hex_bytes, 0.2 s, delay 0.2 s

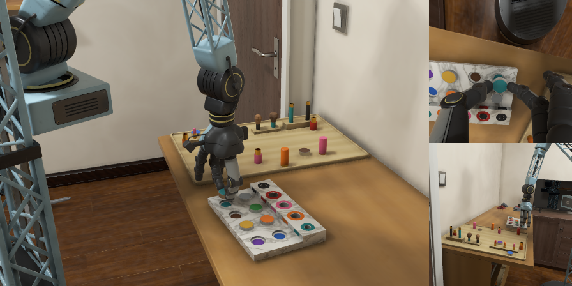R 2 627 1136, 0 100 1, -42 -1 91, 28, tips 0 -28 176, 30 95 176, 0 23 178, -30 95 176. Camera 690, -2 41 91, 100 4 0

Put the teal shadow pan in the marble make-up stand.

7FA7FD85281180A802E9B8007DD80D800800800800831810800800800
